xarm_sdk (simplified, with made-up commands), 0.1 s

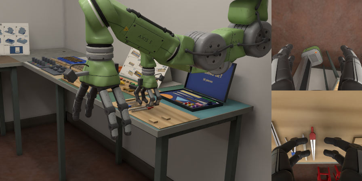R 502 -194 22, 0 0 -100, -87 49 0, 38, tips 19 -29 130, 18 26 130, -18 25 130, -18 -25 130. L 320 531 217, 0 0 -100, 92 -38 0, 126, tips 18 74 147, 18 -74 147, -18 -74 147, -18 74 147. Base. Camera -54 1159 495, 40 -88 -26, -91 -42 3
right.set_servo_cartesian([502.0, -193.7, 21.9, -179.9, -0.2, -119.1])
right.set_gripper_position(258)
right.move_thumb(18.8, -28.7, 130.3)
right.move_index(18.4, 25.6, 129.5)
right.move_middle(-18.4, 25.1, 129.5)
right.move_ring(-18.4, -25.2, 129.5)
left.set_servo_cartesian([319.7, 531.3, 216.6, -179.8, 0.2, 67.6])
left.set_gripper_position(850)
left.move_thumb(18.4, 74.0, 146.6)
left.move_index(18.4, -74.1, 146.5)
left.move_middle(-18.4, -74.1, 146.5)
left.move_ring(-18.4, 74.1, 146.5)
base.move(0.0, 0.0, 0.0)

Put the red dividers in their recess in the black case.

right.set_servo_cartesian([501.9, -193.4, 19.4, -179.9, 0.0, -119.1])
right.set_gripper_position(266)
right.move_thumb(18.8, -27.7, 129.4)
right.move_index(18.4, 27.7, 130.2)
right.move_middle(-18.4, 28.7, 130.5)
right.move_ring(-18.4, -27.6, 130.2)
left.set_servo_cartesian([319.6, 531.0, 216.8, -179.8, 0.2, 67.6])
base.move(0.0, 0.2, 0.0)
